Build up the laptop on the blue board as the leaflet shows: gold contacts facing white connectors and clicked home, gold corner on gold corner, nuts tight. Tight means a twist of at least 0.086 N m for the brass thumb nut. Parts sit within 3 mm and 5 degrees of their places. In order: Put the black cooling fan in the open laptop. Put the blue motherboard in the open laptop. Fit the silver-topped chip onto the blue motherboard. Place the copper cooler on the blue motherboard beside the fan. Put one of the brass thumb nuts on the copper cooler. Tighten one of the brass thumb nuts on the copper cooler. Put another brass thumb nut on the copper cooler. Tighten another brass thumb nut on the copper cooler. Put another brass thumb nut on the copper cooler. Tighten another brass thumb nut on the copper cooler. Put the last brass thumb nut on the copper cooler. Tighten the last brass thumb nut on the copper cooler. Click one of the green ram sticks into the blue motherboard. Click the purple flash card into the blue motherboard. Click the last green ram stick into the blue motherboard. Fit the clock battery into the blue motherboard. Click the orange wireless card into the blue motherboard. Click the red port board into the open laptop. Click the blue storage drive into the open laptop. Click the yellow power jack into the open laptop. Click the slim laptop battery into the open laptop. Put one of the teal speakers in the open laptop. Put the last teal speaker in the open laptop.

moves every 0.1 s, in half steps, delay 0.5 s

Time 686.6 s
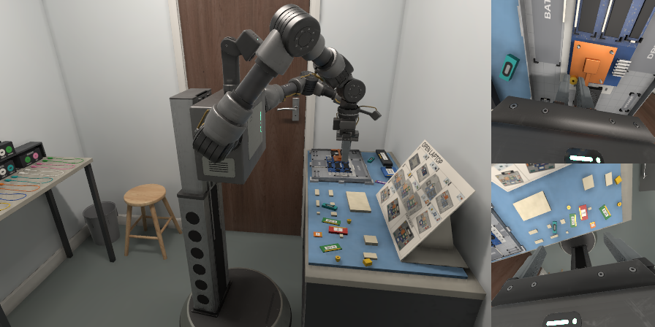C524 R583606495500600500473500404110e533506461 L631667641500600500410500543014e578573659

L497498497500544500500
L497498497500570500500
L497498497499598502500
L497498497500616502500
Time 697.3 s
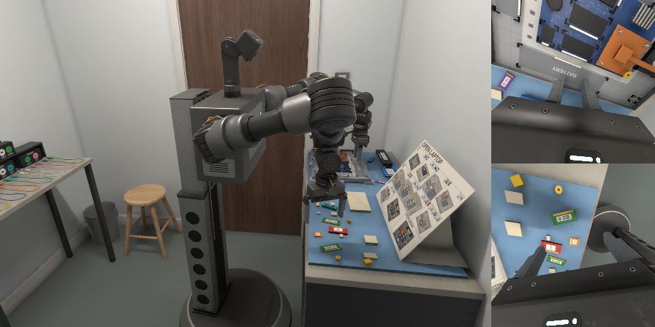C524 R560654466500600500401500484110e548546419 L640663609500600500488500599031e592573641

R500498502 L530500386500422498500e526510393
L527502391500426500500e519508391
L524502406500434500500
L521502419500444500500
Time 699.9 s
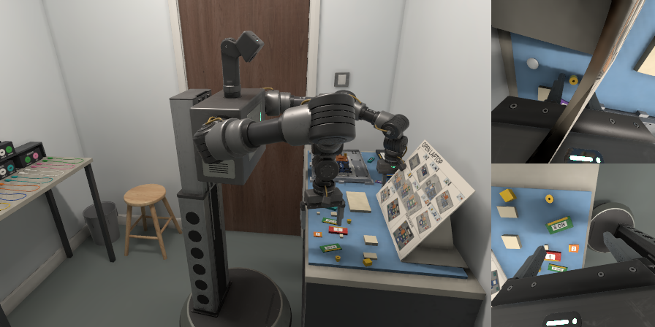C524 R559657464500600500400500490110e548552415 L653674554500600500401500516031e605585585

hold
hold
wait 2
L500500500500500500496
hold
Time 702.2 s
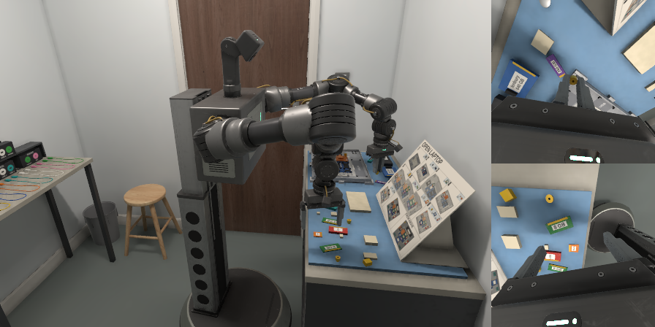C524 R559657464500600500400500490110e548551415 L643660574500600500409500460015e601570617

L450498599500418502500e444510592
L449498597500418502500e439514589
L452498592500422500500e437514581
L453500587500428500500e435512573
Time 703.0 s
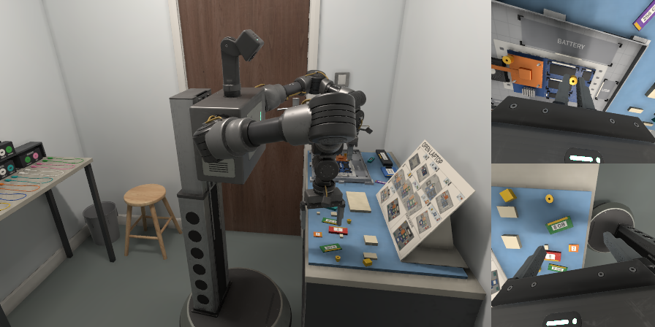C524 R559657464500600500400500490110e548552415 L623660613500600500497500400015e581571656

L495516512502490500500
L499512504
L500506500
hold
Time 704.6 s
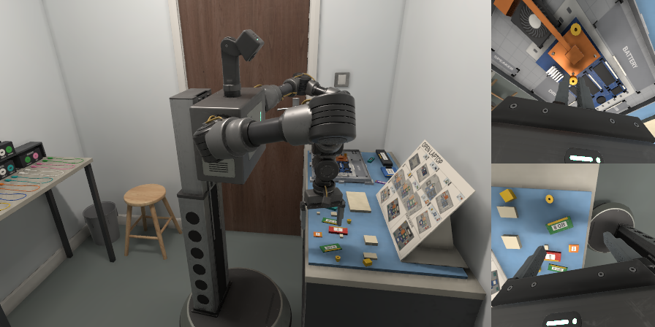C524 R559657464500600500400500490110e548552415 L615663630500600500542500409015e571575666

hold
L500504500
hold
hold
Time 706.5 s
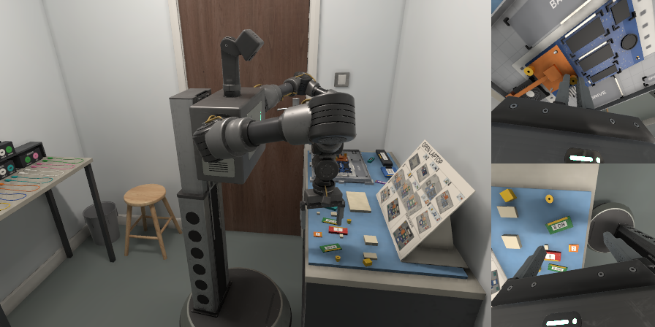C524 R559657464500600500400500490110e548551415 L615667630500600500412500452014e572573665

L497504497500622502500
L497504497500622500500
L498504499498622500500
L498504499499622502500
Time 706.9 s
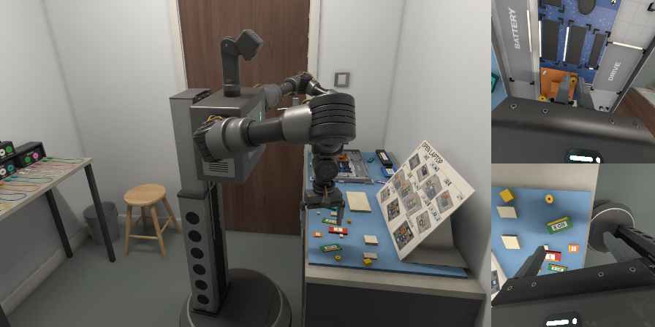C524 R559657464500600500400500490110e548552415 L615667630501600500409501542014e572572665

L496504499500622502500
L496504499500620500500e497508503
L496504499500620500500
L496504499500620502500
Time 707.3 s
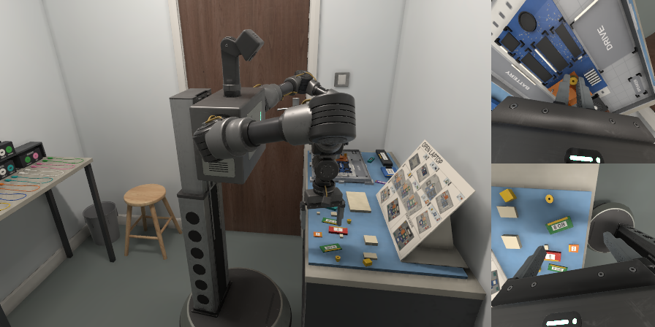C524 R559657464500600500400500490110e548551415 L615667630501600501459500591014e573572665

L496502499500620502500
L498502500500622502500
L498502500500622502500
L498502500500622502500
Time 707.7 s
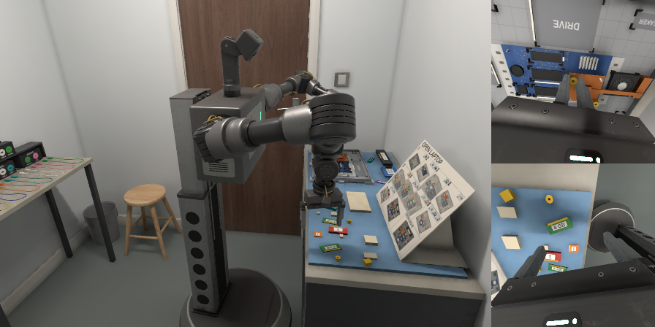C524 R559657464500600500400500490110e548552415 L615667630501600500548499588014e572572665

L498502500500620500500
L498502500500612500500
L498502500500574502500
hold
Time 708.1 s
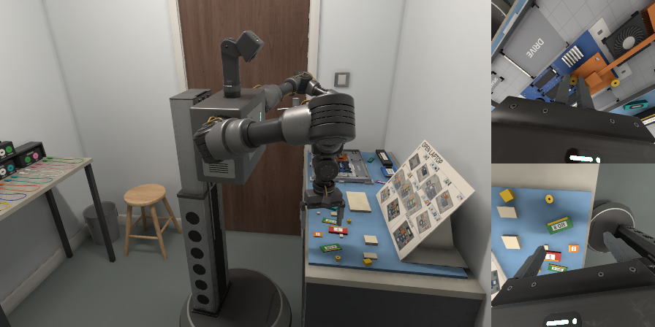C524 R559657464500600500400500490110e548552415 L615667630501600500597499524014e572572665

hold
L498502500500500500500
hold
hold
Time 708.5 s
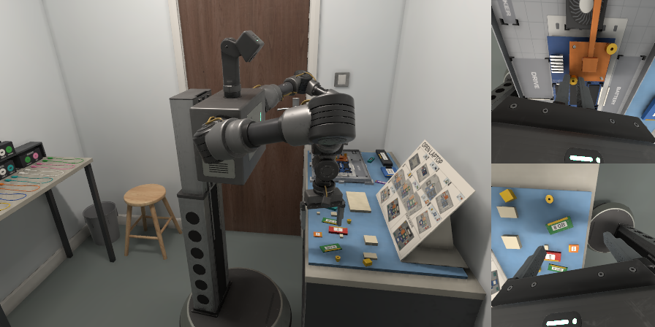C524 R559657464500600500400500490110e548552415 L615667630500600500586500449014e572572665

L500500500
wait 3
L500502500500454500510
L500502500500408500508
L500500500500382500500
L500498500500378500500
L500496500500378500500e500502500
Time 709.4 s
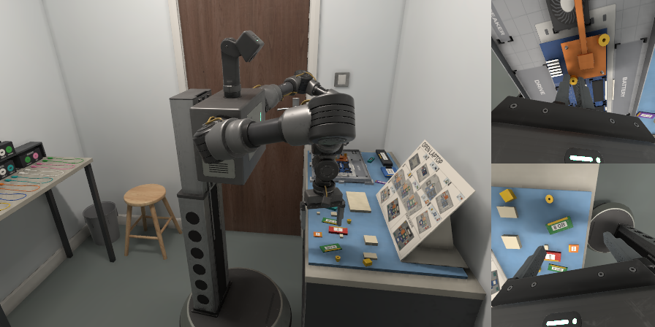C524 R559657464500600500400500490110e548552415 L615667630500600500582500443014e572572665

L500496500500380500500
L500496500500380500500
L500500500500380500500
L500500500500380500500e500504500
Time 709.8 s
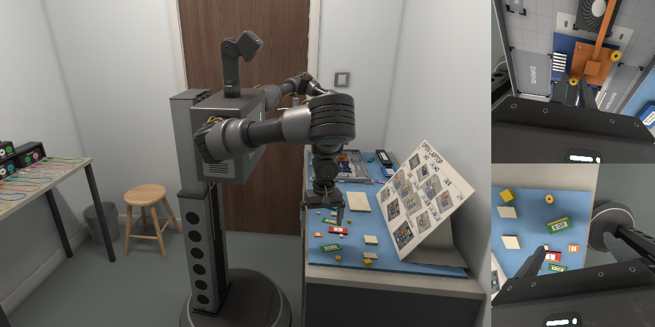C524 R559657464500600500400500490110e548552415 L615667630500600500600500499022e572574665

L500500498500378500500
L500500498500380500500
L500500500500380500500
L500500500500378500500e500502500
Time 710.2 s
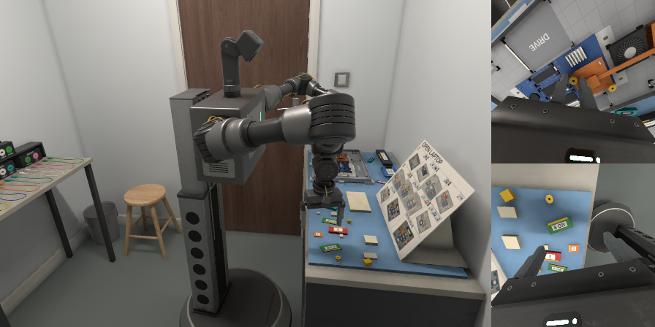C524 R559657464500600500400500490110e548552415 L615666630500600500568500573022e572575666

L500500500500378500500
L500500500500380500500
L498500500500380500500
L498500500500380500500
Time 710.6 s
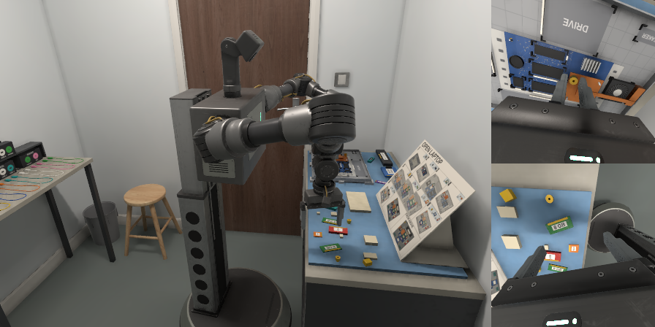C524 R559657464500600500400500490110e548552415 L615667630500600500493500600022e572576666

L498500500500380500500e500500498
L500498500500380500500
L502498500500380500500
L500498500500378502500
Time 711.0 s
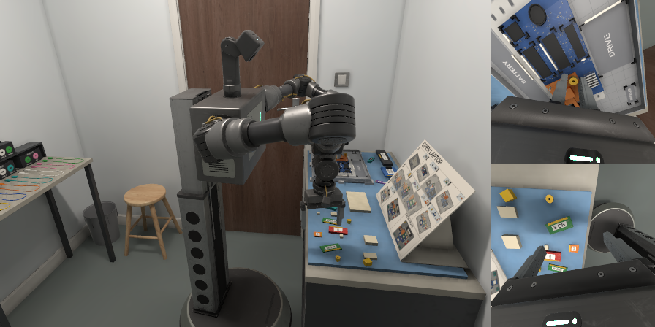C524 R559657464500600500400500490110e548552415 L615667630500600500422500562022e571577666

L500500500500378500500
L500500500500380500500e503494495
L498500500500380500500
L500498498500380500500e502490500
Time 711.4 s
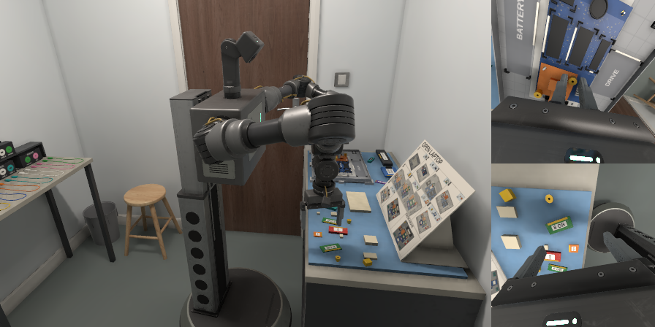C524 R559657464500600500400500490110e547552415 L615666630500600500401500485022e571578666

L498502499500378500500
L502500500500378500500
L500502500500386500500
L500498500500426500500
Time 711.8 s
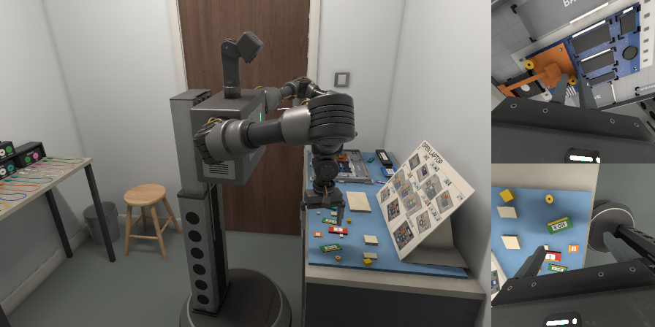C524 R559657464500600500400500490110e548552415 L615667630500600500444500417022e571577666

L498500500500468500500
hold
hold
L500498500500546500489e499492502
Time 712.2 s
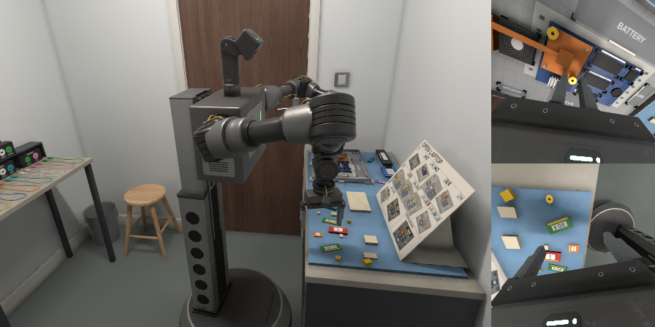C524 R559657464500600500400500490110e548552415 L615667630500600500523500403022e572578666

L500498500500592500500
L500498500500618500500
L500500498500620500500e501492498
L500500498500622500500
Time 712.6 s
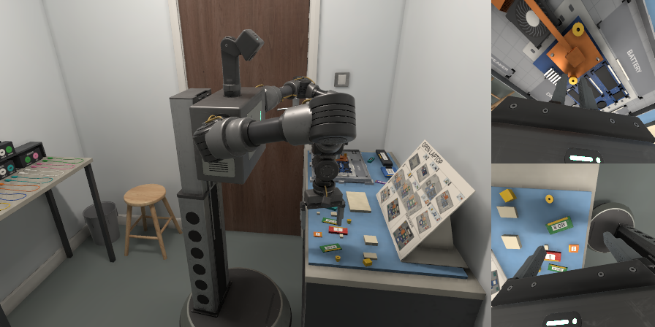C524 R559657464500600500400500490110e548551415 L615667630500600500545500411022e571579666

L500500498500622500500
L500500498500620500496
L500500498500620500505e505492495
L500500498500622500500
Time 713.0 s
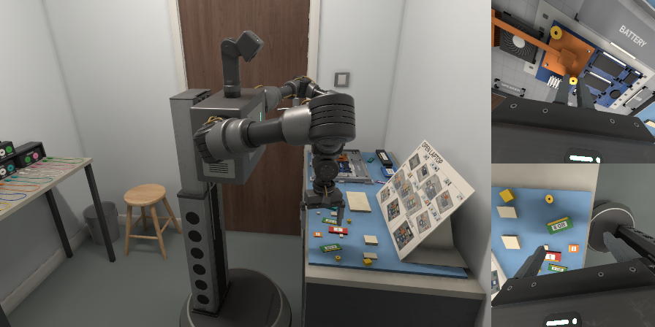C524 R559657464500600500400500490110e548552415 L615667630500600500488500401014e571577666

L500500498500620500500
L500500498500620500500
L500500498500620500500e501492498
L500500498500620500500
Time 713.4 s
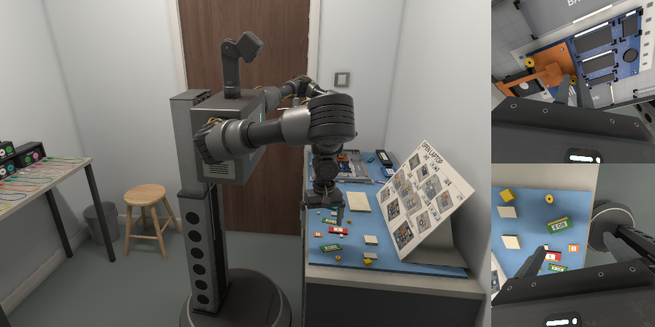C524 R559657464500600500400500490110e548552415 L615667630500600500419500442014e572576666

L500500498500620500500
L500500498500620500500
L500500498500620500500e501492498
L500500498500622500500
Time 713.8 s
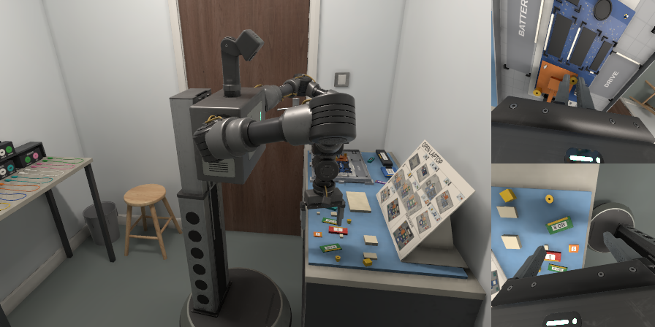C524 R559657464500600500400500490110e548552415 L615667630500600500401500510014e572576666

L500500498500620500500
L500500498500620500500
L500500498500616500500e503490495
L500500498500590500500
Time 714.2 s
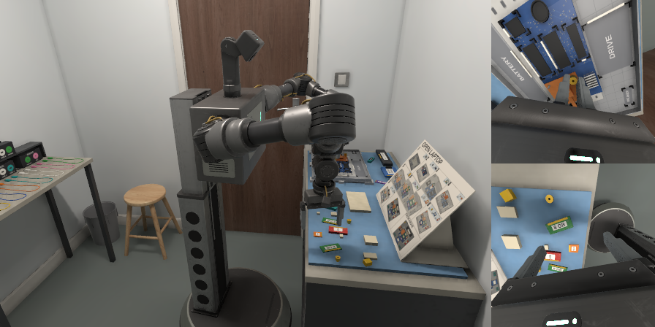C524 R559657464500600500400500490110e548552415 L615667630500600500448500586014e572574665

L500500498500562500500
L500500498500544500500
L500500498500540500500
L500500498500540500500
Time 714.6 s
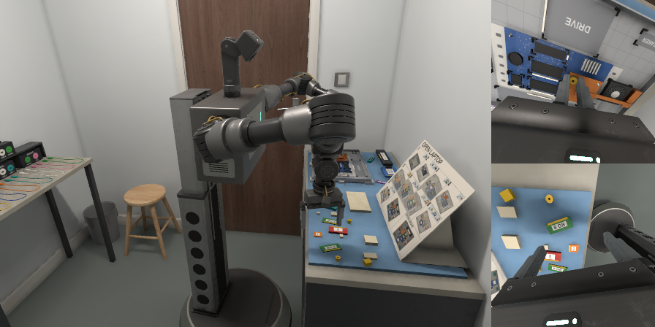C524 R559657464500600500400500490110e548552415 L615667630501600500528500596014e572573665

L498500499500544500500
L498500500500568500500
L498500500500598500500
L498500500500616500500
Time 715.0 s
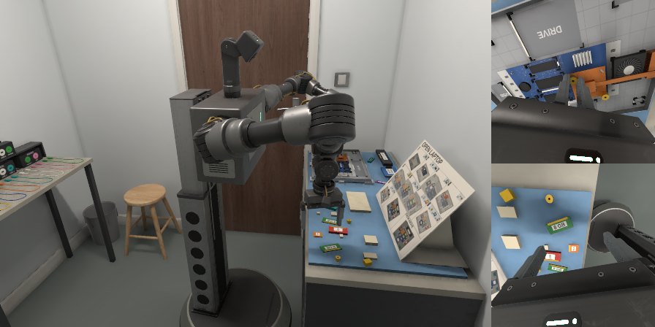C524 R559657464500600500400500490110e548552415 L615667630500600500566500575014e572572665

L498500500500618500500
L500500500500620502500
L500500500500614502500
L500500500500574500500
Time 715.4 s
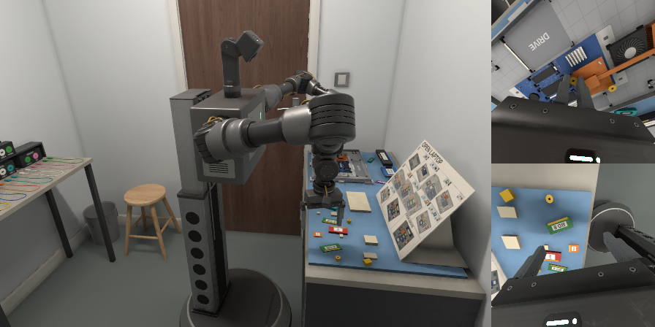C524 R559657464500600500400500490110e548552415 L615667630500600500586500552014e572572665

hold
L500500500500506500500
hold
hold
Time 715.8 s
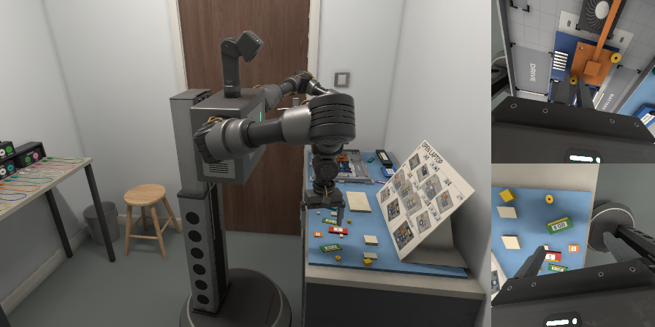C524 R559657464500600500400500490110e548552415 L615667630500600500593500464014e573571664

L500500500500454500510
L500500500500408500508
L500500500500382500500
L500500500500380500500e500504500
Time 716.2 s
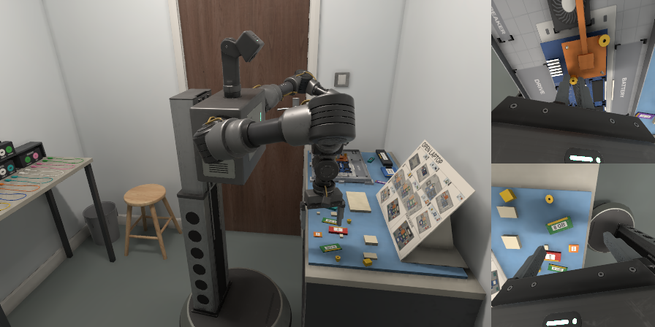C524 R559657464500600500400500490110e548552415 L615667630500600500583500444014e573571664

L500500500500380500500
L500500500500380500500
L500500500500380500500
L500500500500380500500e500504500
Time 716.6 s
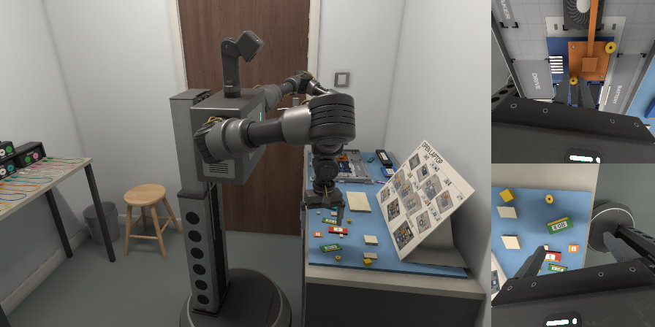C524 R559657464500600500400500490110e548552415 L615667630500600500595500470023e572572665

L498500500500380500500
L500498498500380500500
L498498499500380500500
L500500500500380500500e500502500
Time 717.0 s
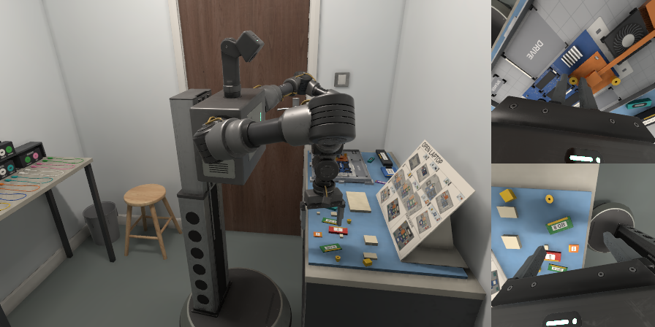C524 R559657464500600500400500490110e548552415 L615667630500600500582500558022e572574665

L500500500500380500500
L500500500500380500500
L498500500500378500500
L500500500500378502500
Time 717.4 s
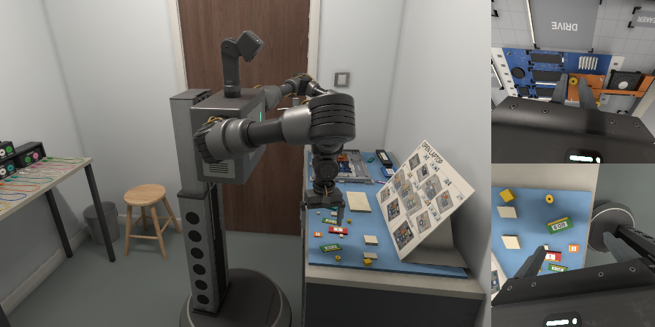C524 R559657464500600500400500490110e548552415 L615667630500600500513500599022e572575666

L500500500500380500500e501500498
L500500500500380500500
L500498500500380500500
L500498500500380500500
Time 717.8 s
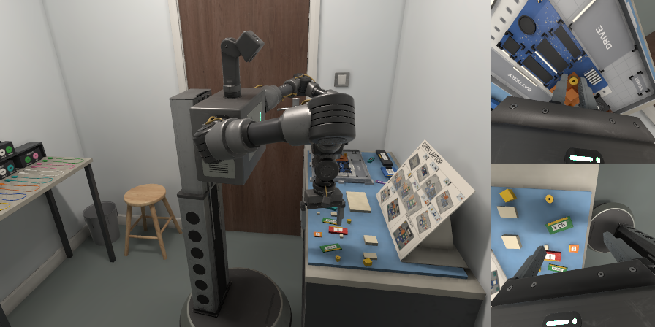C524 R559657464500600500400500490110e548552415 L615667630500600500436500577022e571576666

L498500500500380502500
L500500500500380500500e501504498
L500500500500380500500
L500500500500380500500e500498500
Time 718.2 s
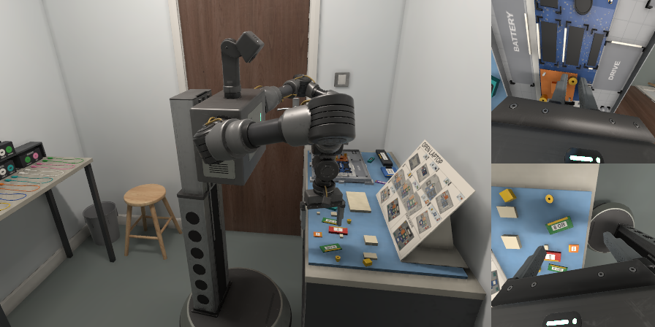C524 R559657464500600500400500490110e548552415 L615667630500600500401500515022e571577666

L498500500500378500500e500492500
L500500500500378500500
L500500498500380500500
L500500500500388500500e499502502
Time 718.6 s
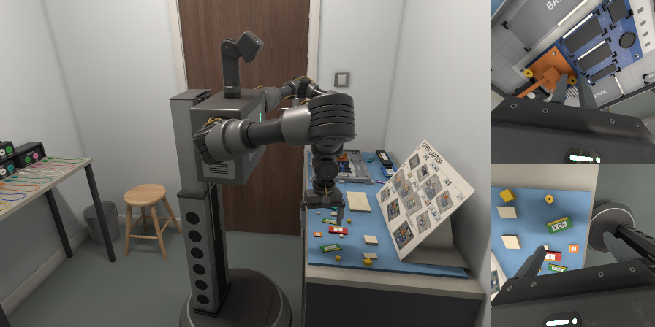C524 R559657464500600500400500490110e548552415 L615667630500600500428500430022e571578666

L500498500500426500500
L500498500500468500500
hold
hold
